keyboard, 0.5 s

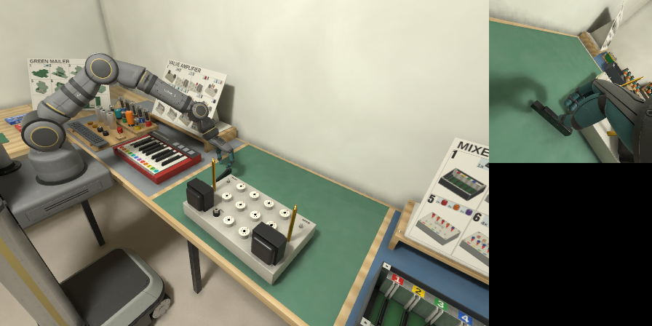R -53 538 796, -1 100 0, 89 1 -47, 19, tips 13 24 104, 18 56 106, 3 56 106. Base. Camera 610, 3 56 83, 100 -5 0

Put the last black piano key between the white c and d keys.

> f5
